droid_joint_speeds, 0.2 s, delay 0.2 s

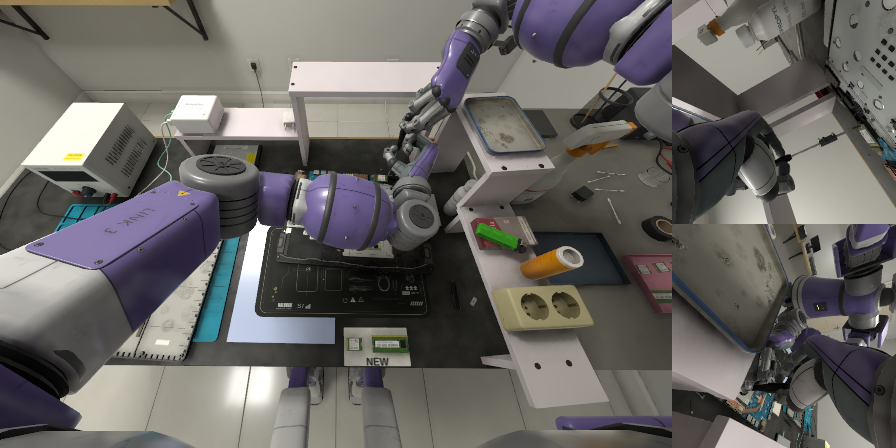R joints 118 34 -94 56 137 -102 -158, 542 -144 202, 10 57 -82, -99 15 -2, 7, tips 14 37 123, 23 59 125, 5 58 125, -10 43 56. L joints 90 -1 -104 89 -29 -86 20, 549 -135 142, 89 43 -11, -44 89 -9, 2, tips 17 -35 107, 18 -59 108, 7 -44 74, -10 -41 66. Torso joints 383. Base. Head 0 63. Camera 164 0 501, 46 0 -89, 0 -100 0

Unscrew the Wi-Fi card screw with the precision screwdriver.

[0.00, 0.00, 0.00, 0.00, 0.00, 0.00, 0.00, 1.00, -0.007, -0.005, 0.000, 0.000, 0.000, 0.000, 0.000, 0.000, 0.000, 0.000, 0.000, 0.000, -0.01, 0.00, 0.00, -0.01, -0.01, 0.01, 0.01, 1.00, 0.000, -0.011, 0.000, -0.004, -0.015, 0.001, 0.000, 0.000, 0.000, 0.000, 0.000, 0.000, 0.000, 0.000, 0.000, 0.00, 0.00, 0.00]
